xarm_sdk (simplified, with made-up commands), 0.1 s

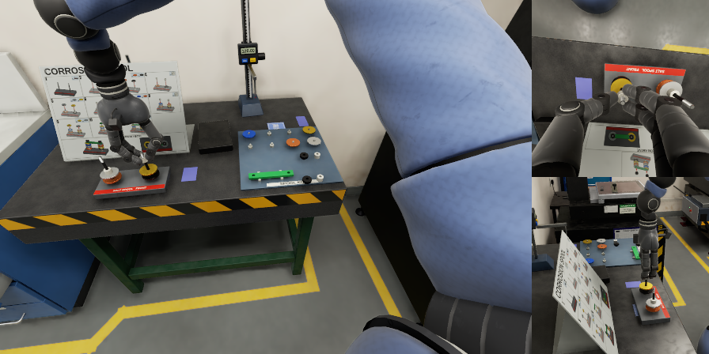R 752 86 113, 0 1 -100, 24 97 1, 6, tips 0 -15 176, 15 12 178, -15 15 178. Base. Camera 132 -34 532, 67 -27 -69, -38 -93 0
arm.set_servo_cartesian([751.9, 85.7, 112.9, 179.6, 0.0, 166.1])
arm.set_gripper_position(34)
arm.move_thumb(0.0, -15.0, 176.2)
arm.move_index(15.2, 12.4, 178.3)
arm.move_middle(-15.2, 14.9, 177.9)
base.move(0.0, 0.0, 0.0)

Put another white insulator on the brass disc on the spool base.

arm.set_servo_cartesian([751.4, 85.7, 86.5, 179.5, 0.0, 166.1])
arm.set_gripper_position(0)
arm.move_thumb(0.0, -6.6, 172.9)
arm.move_index(15.2, 7.4, 176.6)
arm.move_middle(-15.2, 6.1, 174.9)
